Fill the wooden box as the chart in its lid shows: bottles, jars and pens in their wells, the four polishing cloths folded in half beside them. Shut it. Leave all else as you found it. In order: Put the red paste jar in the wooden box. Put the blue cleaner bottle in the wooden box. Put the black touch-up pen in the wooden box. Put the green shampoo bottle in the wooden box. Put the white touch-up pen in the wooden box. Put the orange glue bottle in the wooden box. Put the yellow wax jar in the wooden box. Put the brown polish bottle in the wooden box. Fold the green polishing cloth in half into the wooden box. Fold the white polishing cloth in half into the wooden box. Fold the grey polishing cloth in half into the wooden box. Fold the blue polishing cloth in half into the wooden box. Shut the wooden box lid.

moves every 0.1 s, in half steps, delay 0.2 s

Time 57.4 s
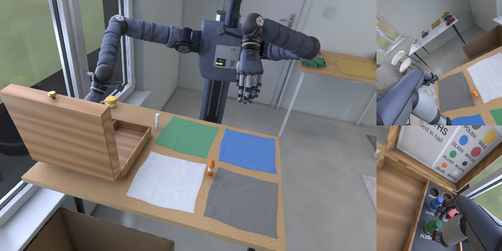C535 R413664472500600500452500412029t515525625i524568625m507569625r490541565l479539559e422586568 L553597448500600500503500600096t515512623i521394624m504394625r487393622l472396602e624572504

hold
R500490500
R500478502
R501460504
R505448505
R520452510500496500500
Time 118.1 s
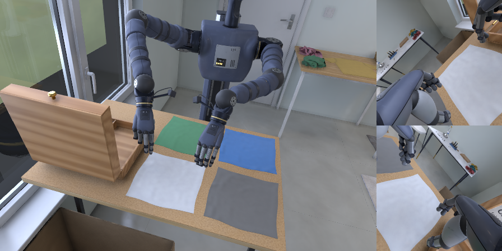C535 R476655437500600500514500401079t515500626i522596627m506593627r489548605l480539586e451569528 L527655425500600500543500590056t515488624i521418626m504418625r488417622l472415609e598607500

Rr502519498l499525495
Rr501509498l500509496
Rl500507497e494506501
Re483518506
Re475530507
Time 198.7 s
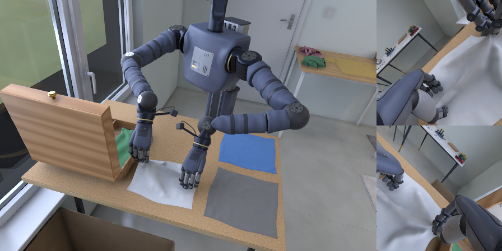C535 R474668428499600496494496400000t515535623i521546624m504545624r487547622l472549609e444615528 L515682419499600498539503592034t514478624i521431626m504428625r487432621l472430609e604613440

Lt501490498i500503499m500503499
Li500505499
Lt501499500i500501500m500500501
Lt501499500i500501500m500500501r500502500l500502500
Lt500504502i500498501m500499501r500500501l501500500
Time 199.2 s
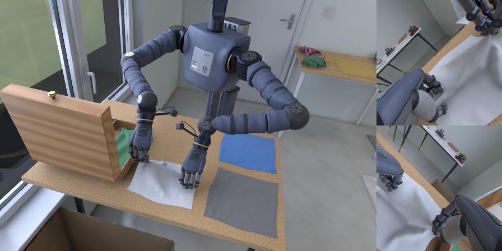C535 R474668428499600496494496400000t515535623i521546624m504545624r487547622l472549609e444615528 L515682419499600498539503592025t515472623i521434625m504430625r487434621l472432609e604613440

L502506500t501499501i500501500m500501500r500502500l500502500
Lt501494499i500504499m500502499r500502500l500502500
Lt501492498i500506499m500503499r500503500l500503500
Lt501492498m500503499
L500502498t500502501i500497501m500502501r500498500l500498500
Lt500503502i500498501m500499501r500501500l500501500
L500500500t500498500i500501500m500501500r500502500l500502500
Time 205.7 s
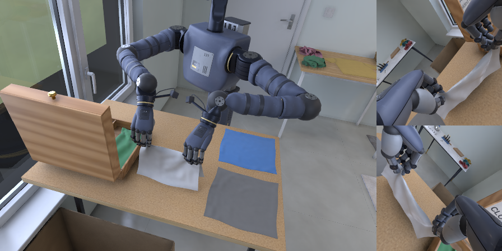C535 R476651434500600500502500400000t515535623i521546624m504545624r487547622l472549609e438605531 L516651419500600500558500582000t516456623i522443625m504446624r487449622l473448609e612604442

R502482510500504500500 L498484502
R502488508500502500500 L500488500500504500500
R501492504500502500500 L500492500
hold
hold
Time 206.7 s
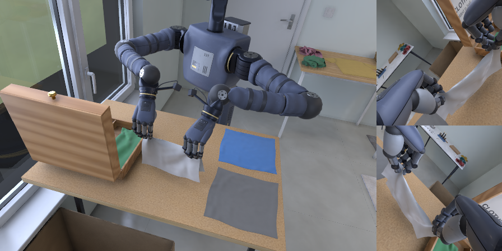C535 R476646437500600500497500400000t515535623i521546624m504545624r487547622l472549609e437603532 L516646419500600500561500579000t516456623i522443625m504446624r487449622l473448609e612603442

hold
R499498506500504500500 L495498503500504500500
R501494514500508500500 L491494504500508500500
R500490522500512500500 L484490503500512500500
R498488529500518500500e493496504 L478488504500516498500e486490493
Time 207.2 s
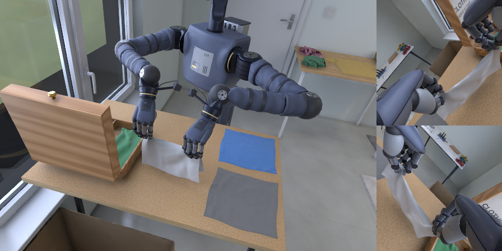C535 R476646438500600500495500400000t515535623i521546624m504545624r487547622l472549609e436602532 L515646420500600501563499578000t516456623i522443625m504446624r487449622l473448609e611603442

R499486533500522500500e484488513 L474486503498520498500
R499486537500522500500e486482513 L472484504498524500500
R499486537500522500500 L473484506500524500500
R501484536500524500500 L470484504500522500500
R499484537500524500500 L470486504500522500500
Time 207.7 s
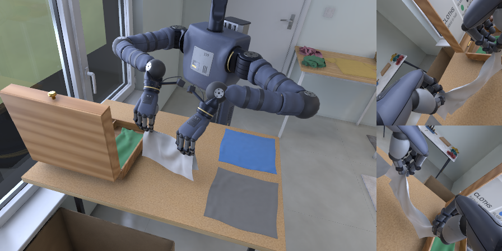C535 R476643446500600500477500403000t515535623i521546624m504545624r487547622l472549609e433599536 L509642421501600500576500565000t516456623i522443625m504446624r487449622l473448609e607601440

R499484537502522500500 L470484504498524500500
R499484537502522500500 L471484506498524500500
R501486535500524500500 L469486508498524500500
R498488531500524500500 L467488507500522500500
R498490529502522500500e500482502 L463490510500522500500
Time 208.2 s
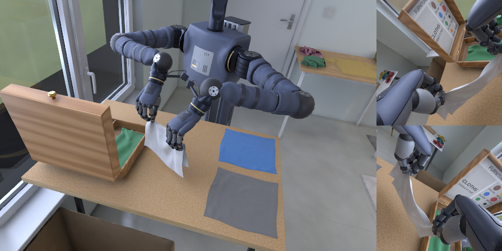C535 R476638456500600500456500410000t515535623i521546624m504545624r487547622l472549609e431596538 L501638422501600498588500547000t516456623i522443625m504446624r487449622l473448609e601600438

R495494527502522502500 L459492510498522500500
R495496526500524502500 L456494513498522500500e461496488
R496494521500524500500 L454494513498522500500
R496496521502522500500 L454496513498522500500
R497496523502522500500 L454498513500520500500
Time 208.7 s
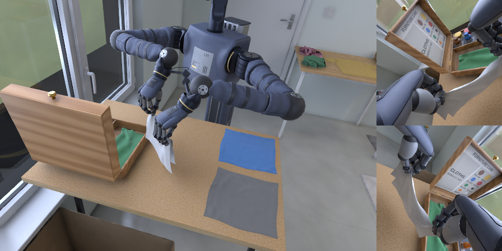C535 R475636464499600500437499422000t515535623i521546624m504545624r487547622l472549609e431593538 L490636425501600497596500527000t516456623i522443625m504446624r487449622l473448609e591600435

R497496523500524500500e504480499 L454498513500520500500
R496496521500524500500e504466501 L454496513498522500500
R496496521500522500500e505460503 L454494515498522500500
R494496522500522500500e507460503 L454496515498522500500
R490496522502524500500e505462505 L454498513498520500500
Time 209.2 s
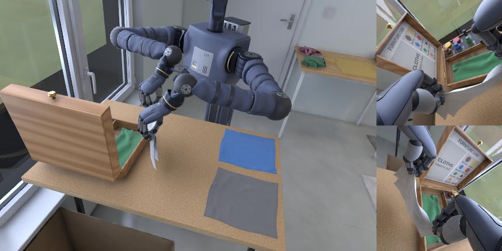C535 R474635470500600500422500437000t515535623i521546624m504545624r487547622l472549609e432587538 L477635428500600496600500507000t516456623i522443625m504446624r487449622l473448609e578601433

R486496519502520500500e504466507 L454500513500516500500
R481496516500516500500e498476511 L454502513500514500500
R474498513500512500500 L454502513500510500500
R472498512500512500500 L452504516500508500500
R470500512502512500500 L452506516500508502500
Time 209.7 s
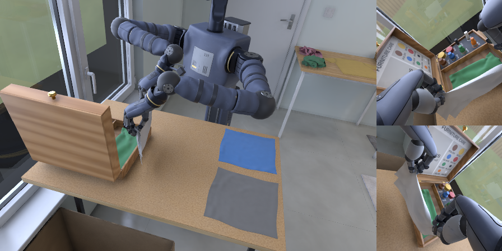C535 R470634475500600500412500453000t515535623i521546624m504545624r487547622l472549609e432580541 L464635432500600495600500491000t516456623i522443625m504446624r487449622l473448609e565601433

R471502510502510500500 L456510513500508502500
R477510507500508500500 L467516511498506500500
R487520505500506502500 L477524509498504500500e478504504
R495526503 L489530504e490508502
R498528500 L498532500e500512500
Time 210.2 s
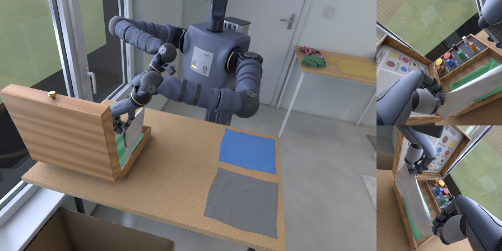C535 R463636477500600500408500461000t515535623i521546624m504545624r487547622l472549609e429582543 L453638435500600495599500484000t516456623i522443625m504446624r487449622l473448609e555603435

R500524500 L502528500
R500516500 L502518500
R500508502
L500500500
hold
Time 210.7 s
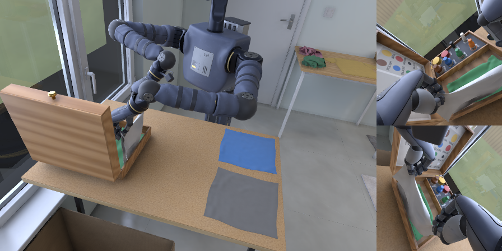C535 R462642478499600501408500462000t515535623i521546624m504545624r487547622l472549609e428585543 L452645436499600495599500484000t516456623i522443625m504446624r487449622l473448609e555605435

hold
hold
hold
hold
hold
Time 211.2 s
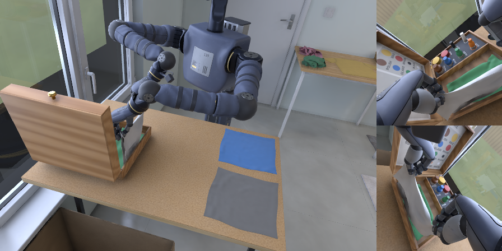C535 R463642478499600501408500462000t515535623i521546624m504545624r487547622l472549609e428585543 L452645436499600495599500484000t516456623i522443625m504446624r487449622l473448609e555605435

R502502500498502498500 L500504500500502500500
R506506499498504498500 L498506500500504500500
R508510498500506500500 L498510502500504500500
R508512498502506500500 L496514503500504500500
R506514499500506500500 L493516504500504500500
R504512499 L487514505
R500510500 L483512506
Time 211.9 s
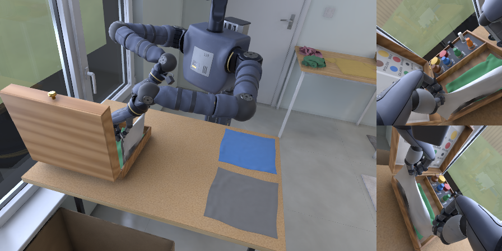C535 R464644477500600500406500466000t515535623i521546624m504545624r487547622l472549609e430587541 L452648436499600495598500480000t516456623i522443625m504446624r487449622l473448609e554607436

R498510500 L481510506
R498510500 L483512506
R498510500 L486514503
R498512500 L492516502
R498512502e500500500 L496520501
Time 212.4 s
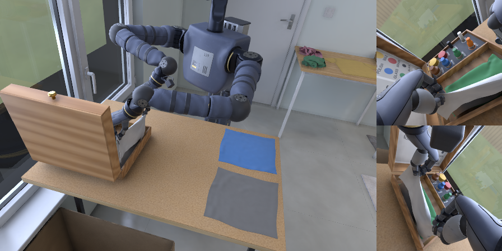C535 R464647477500600500406500467000t515535623i521546624m504545624r487547622l472549609e430588540 L447651437499600495598500480000t516456623i522443625m504446624r487449622l473448609e549608437

R498514502 L500522500
R498514500 L502522500
R498514500 L502520500
R498510500 L502516500
R498506500 L500512500
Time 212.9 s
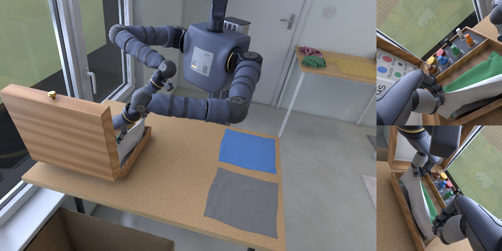C535 R463651477500600500406500467000t515535623i521546624m504545624r487547622l472549609e429590540 L446657437499600495598500480000t516456623i522443625m504446624r487449622l473448609e549611437

R498504500 L500508500
hold
hold
hold
hold
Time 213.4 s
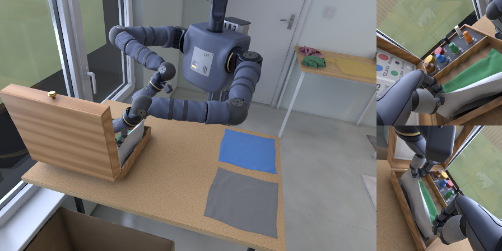C535 R463653477500600500406500467000t515535623i521546624m504545624r487547622l472549609e429590540 L447659437499600495598500480000t516456623i522443625m504446624r487449622l473448609e549612437

R496502501 L500502502
R492504502 L498506502
R486506503 L494512501
R480510504 L492514502
R475510507 L491514504
R473510508 L489512504
R473510508 L487510505
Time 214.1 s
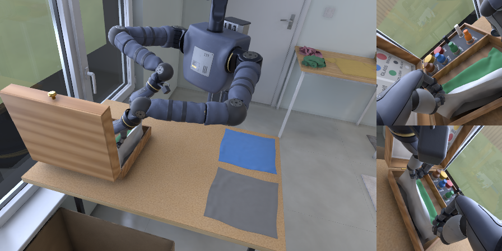C535 R459655478500600500406500467000t515535623i521546624m504545624r487547622l472549609e427591543 L445662438499600495598500480000t516456623i522443625m504446624r487449622l473448609e548614438

R473510506 L485510505
R473508506 L485510505
R473508508 L484508503
R473512508e487498519 L486508503
R475514505 L487510505
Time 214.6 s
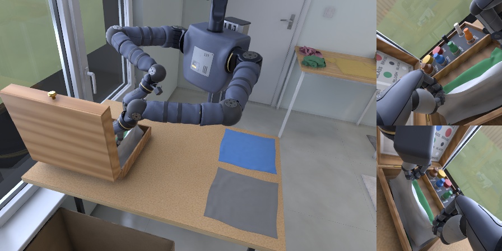C535 R452657480500600500406500467000t515535623i521546624m504545624r487547622l472549609e423593548 L442665439499600495598500480000t516456623i522443625m504446624r487449622l473448609e544615440

R476516505 L488512502
R481520506 L489512504
R479520506 L489512504
R479520506 L490512502
R480522504 L490512502
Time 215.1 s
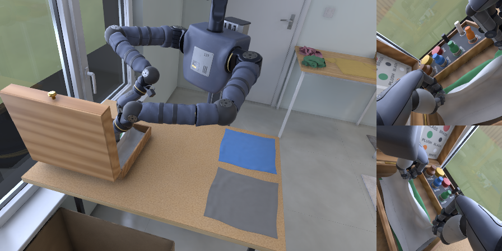C535 R445662481500600500406500467000t515535623i521546624m504545624r487547622l472549609e421594552 L438668440499600495598500480000t516456623i522443625m504446624r487449622l473448609e540617442

R482522504 L490512502
R483524506 L490512502e489498504
R485524505 L492512502
R487522505 L494510501
R488518502 L496510503
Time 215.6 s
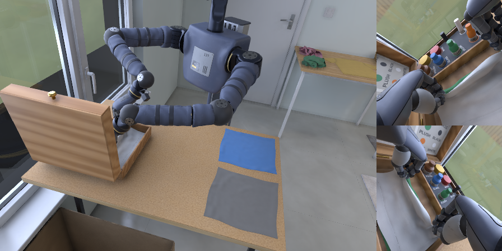C535 R440668483500600500406500467000t515535623i521546624m504545624r487547622l472549609e419598555 L435671440499600495598500480000t516456623i522443625m504446624r487449622l473448609e537617443

R492512502 L496506503
R496508501 L498504500
hold
hold
R500500500
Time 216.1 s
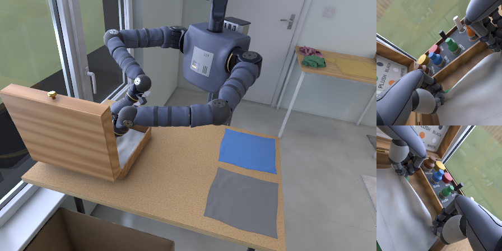C535 R438672483500600500406500467000t515535623i521546624m504545624r487547622l472549609e418600556 L434673440499600495598500480000t516456623i522443625m504446624r487449622l473448609e536618444

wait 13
Rt501510497i500495498m500501500r500502500l500502500 L498500500t500495498i499506498m501500500r500498500l499498500
R500498502t501503499i500505501m500509501r499510501l499507501 L496500503t500506500i499498499m500493500r500492500l500494500
Rt500496501i500514502m500517502r500513500l499517501 L495500503t499516502i499490500m500488501r500483500l500485500
R500496500t500493501i500515501m500514501r500515500l500514500 L492500502t499519502i500488500m500488501r500486500l499485500
Ri500516499m500511500 L492498502i500490501m500491501l500489500
R500496500i500509500m500506500r500506500l501505499 L493498504t500507500m500495500r500495500l501494500
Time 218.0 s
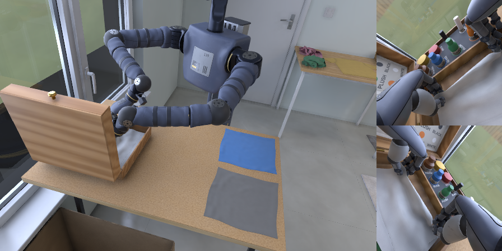C535 R438671483500600500406500467007t515534624i521554626m504557625r487557622l471561610e418600556 L433673441499600495598500480013t515466624i521438625m504438625r487438622l472437610e535618444

Ri500504500 Ll501497500
L496500501
hold
L500500500
hold
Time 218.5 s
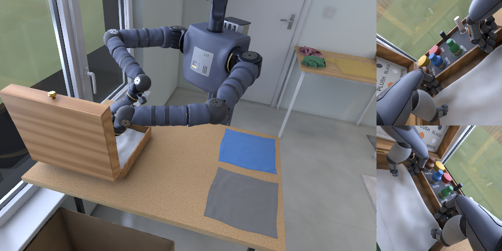C535 R438671483500600500406500467022t515528624i521565625m504565625r487566622l472568609e418599556 L432673441499600495598500480030t515476624i521431626m504431625r487430622l473429609e534618445

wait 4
R500496500 L496496501
R500490500e502488498 L490492502
R500484500 L489486504
R502480502 L491480504
R505474503500498500500 L498472502
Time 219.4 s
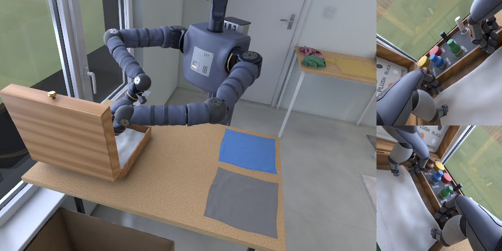C535 R438669483500600500406500467022t515528624i521565625m504565625r487566622l472568609e418597556 L430672441499600495598500480030t515476624i521431626m504431625r487430622l473428609e532617446

R509466502 L504464499
R511464502500498500500 L510462498
R511466502500496500500 L508462500
R510470500 L508466500
R509476502502498500500 L506472499
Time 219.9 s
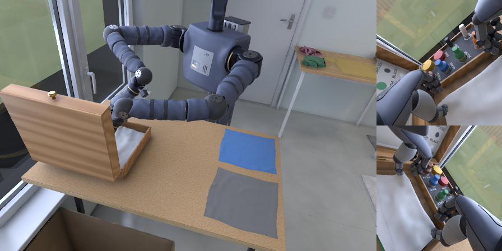C535 R440661484500600500406500465022t515528624i521565625m504565625r487566622l472568609e418594557 L431664442499600495598500480030t515476624i521431626m504431625r487430622l473428609e534613444

R504482501 L504480499
R502488500 L502486500
R502494500
hold
hold
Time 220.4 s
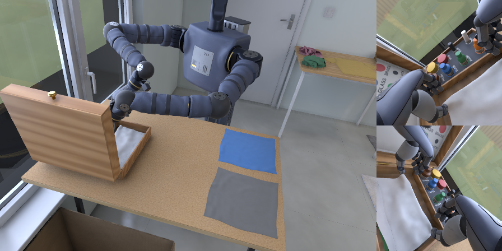C535 R441656484500600500407500464022t515528624i521565625m504565625r487566622l472568609e418591557 L432658441499600495598500480030t515476624i521431626m504431625r487430622l473428609e535611443

R510498498t500496500i500504500m500504500r500504500l500503500e505494493 L512498498t500504500i500496500m500496500r500496500l500496500
R523498493500498500500t500488500i500512500m500512500r500512500l500511500e511490483 L525498493502498500500t500512500i500487500m500487500r500489500l500488500
R539496490t500480500i500520500m500520500r500520500l500519500 L544494485t500519500i500481500m500481500r500484500l500481499e545496479
R550494486500498500500t500480500i500520500r500517500l501517500 L556492483502496500500r500487500e554490475
R560494484500496500500t500487500m500512500r500512499 L565490479r500490500
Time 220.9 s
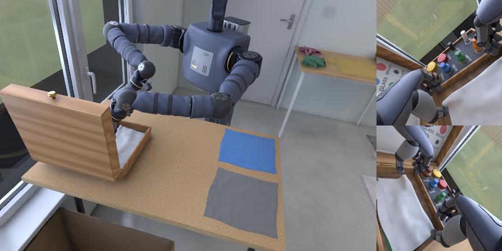C535 R446656483500600500407500463045t515517625i521577626m504577626r487578622l472580609e420590554 L437657440499600496598500481053t515487624i521418626m504419625r487420622l472416610e540611441

R564496483500496500500i500505500 L571492479502496500500
R563494481500496500500l500502499 L573490477502494500500
R561496479500496500500 L573494475
R556496476500496500500 L572494473502494498500
R552498473500494500500l499500500 L570496474502492498500
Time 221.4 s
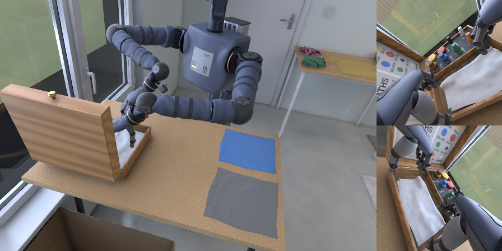C535 R461654478500600500408500460070t515504625i521589626m504589626r487589621l473590609e428591542 L454655434499600497599500485069t515496624i521411626m504411625r487410622l472409608e559610435

R545500470500488500500l500501500e530498467 L569498470502488500500e570492494
R538502468500484500500e529494472 L569500468502484500500
R533502463500484500500l501500500 L567502466502482500500
R529504461498484500500l500499500 L567504466502482500500
R529504461498484500500 L566504464502482500500
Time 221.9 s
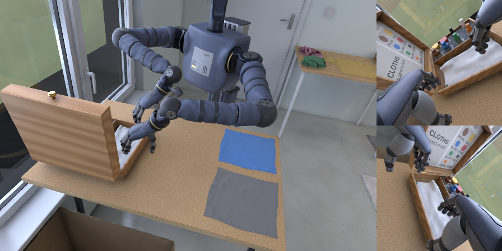C535 R474654469499600501413500450070t515504625i521589626m504589626r487589621l473592608e436590533 L475655425500600498600500497069t515496624i521411626m504411625r487410622l472409608e578609433

R529504461500484498500 L566502462502482500500
R527502462500484498500l500499501e519520482 L568504464502482500500
R527502460498484500500e519532482 L568504464502482500500
R527506460498484500500l500499500e521538482 L564506465502482500500
R524508458500484500500l500501500e523540481 L562506465502480500500
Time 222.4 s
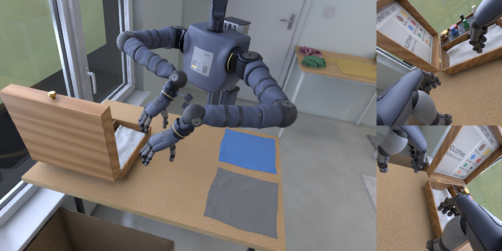C535 R481655459500600500421500439070t515504625i521589626m504589626r487590621l472591609e442595527 L492656416500600499599500513069t515496624i521411626m504411625r487410622l472409608e595608436

R519508453500484500500e523540483 L558508466502480500500e528492509
R516510450498482500500l500501500e522538485 L552512465500478500500e538494515
R511516445498478500500 L548514466500474500500e533496514
R507516442498478500500 L544516467500472500500
R504518438498478500500e528532486 L540518465498472500500
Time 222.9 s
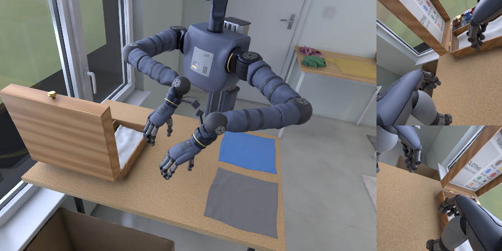C535 R487658446500600501432500426070t515504625i521589626m504589626r487590621l472592608e449604523 L507658406500600500595500532069t515496624i521411626m504411625r487410622l472409608e607607440

R503520436498476500500e532538485 L538520466498472500500
R501522436496476501500 L538520468500472500500
R501520436496476501500 L538520468500472500500
R503516444496480501500 L533518471498474500500
R503512453496484501500 L527514474498478500500
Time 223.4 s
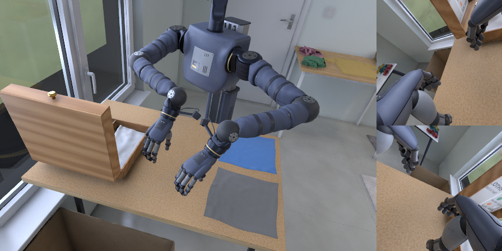C535 R488664427499600500452499412070t515504625i521589626m504589626r487590621l472591609e458611519 L519664396499600500581501558069t515496624i521411626m504411625r487410622l472409608e612607443

R501510465498488500500 L519510482498486500500
R500506478498492500500 L512506489500492500500
R500502490498496500500 L505502497500496500500
L502500500
R500500500
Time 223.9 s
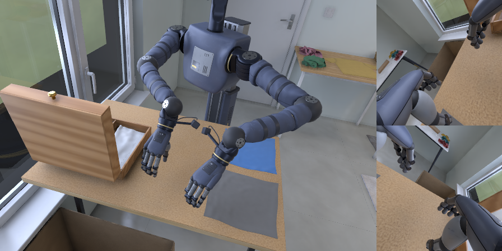C535 R488666419498600498461498408070t515504625i521589626m504589626r487590621l472591609e464612516 L524666392499600499573501568069t515496624i521411626m504411625r487410622l472409608e614607444

hold
B500500501
B500500509
B500500525
R504498499 B500500542
L506500499500498500500 B500500555
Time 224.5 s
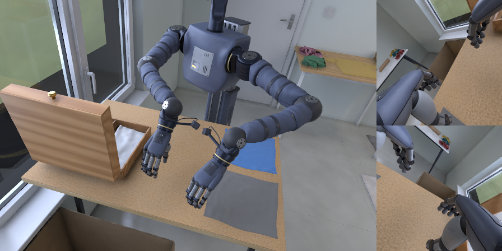C535 R492667417499600498464498407070t515504625i521589626m504589626r487590621l472591609e466613514 L530666391499600499571501570069t515496624i521411626m504411625r487410622l472409608e618607446

R506500499500498500500 B500500564
L502498502 B500500567
L500498502 B500500565
R498498502 B500500558
B500500548
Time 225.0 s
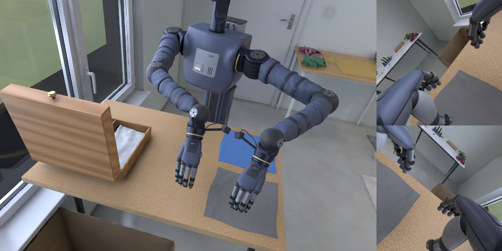C535 R526667409499600498485498401070t515504625i521589626m504589626r487590621l472591609e481613497 L567667392499600499554501584069t515496624i521411626m504411625r487410622l472409608e644607466

B500500533
R496500499 L496500501 B500500515
R492500500 L492500500
hold
hold
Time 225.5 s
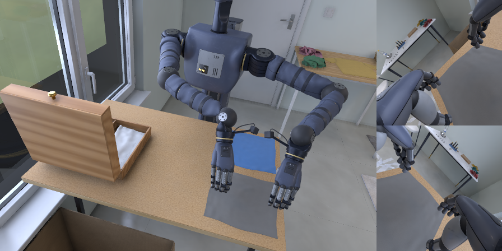C535 R546666408499600498498498400070t515504625i521589626m504589626r487590621l472591609e488613491 L590667396499600499543501590069t515496624i521411626m504411625r487410622l472409608e654607477

hold
R504500501500502500500
hold
R498500500500500500500 L498498500
hold
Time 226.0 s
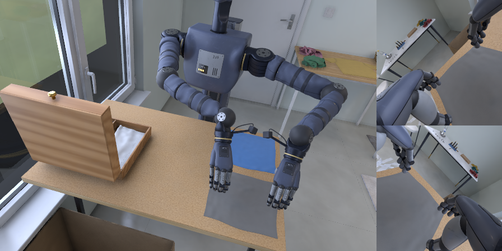C535 R545666408500600498497498400070t515504625i521589626m504589626r487590621l472591609e488613491 L589667396499600499543501590069t515496624i521411626m504411625r487410622l472409608e654607477

hold
hold
R500502500 L500502500
R500504500 L500504500
R500506500 L500506500
R498506500 L500508500
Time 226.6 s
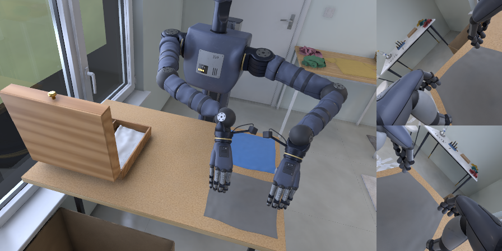C535 R545667408499600498497498400070t515504625i521589626m504589626r487590621l472591609e488613491 L589667396499600499543501590069t515496624i521411626m504411625r487410622l472409608e653607477

R498506500 L500508500
R500506500 L500506502
R500508500 L498506502
R500508500 L500506500
R500506500 L500504500
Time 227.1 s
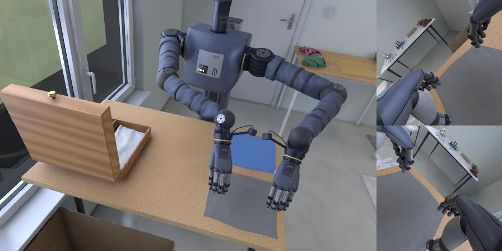C535 R545669408500600498497498400070t515504625i521589626m504589626r487590621l472591609e488614491 L589669396499600499543501590069t515496624i521411626m504411625r487410622l472409608e653608477

R500506502 L500502500
R498508502 L500502500
R498508500 L500502500
R500508498 L498504500
R500506500t500502500i500498500m500498500r500498500l500499500 Lt500498500i500501499m500502500r500502500l500502501
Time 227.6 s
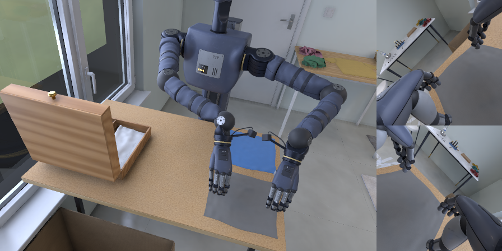C535 R545671408500600498497498400070t515504625i521589626m504589626r487590621l472591609e488615491 L589670396499600499543501590069t515496624i521411626m504411625r487410622l472409608e653608476

R500506500t500503500i500499500m500499500 L500502500t500495500i500501500m500501500
R498506500t500501500m500499500l500499500 L500502500t500498500i500501500m500501500
R500506500t500503500i500499500m500499500 L500502502
R500506500t500501500m500498500r500498500l500498501 L500502502t500499500i500502500m500502500r500502500l500502500
Rt500502500m500499500 L500502500t500496500m500501500
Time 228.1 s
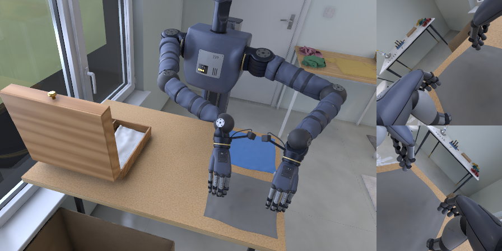C535 R545673408499600498497498400067t515506625i521588626m504588626r487588621l472590609e489616491 L588671396499600499543501590065t515493624i521412625m504412625r487412622l472410609e653608476

R500504500i500499500m500498500 L500502500t500499500m500502500
R498504500t500503500m500499500l500499500 L500504500i500501500r500501500
R498506500t500501500i500499500m500498500r500498500l500501500 Lt500499500i500502500m500502500r500502500l500502500
Rt500501500l500498500 L500502500t500496500m500501500r500503500
Rt500506500i500497500m500498499l500498500 L500502500t500499500m500502500r500501500l500501500
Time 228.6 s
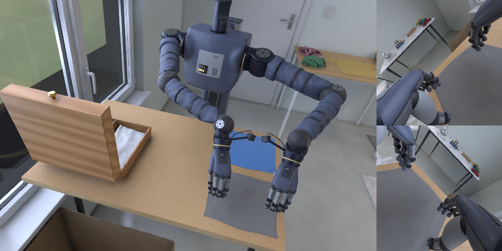C535 R545674408499600498497498400062t515509625i521587626m504586626r487586621l472588610e489617491 L589671396499600499543501590062t515491624i521414625m504414625r487414622l472413609e653608476

R500502502t500499500i500501500m500500499 L500504500i500502500r500501500
Rt500504500i500498500m500498500r500497500l500498500 Lt500499500i500502500m500502500r500502500l500502500
R500502500t500501500r500498500l500500499 L498502502t500496500i500501500m500501500l500502500
R500502500i500499500m500499500r500498500l500499500 L498502502t500498500i500501500m500502500
R500504500t500506500i500497500m500498500 L500504500t500497500i500502500m500501500r500501500
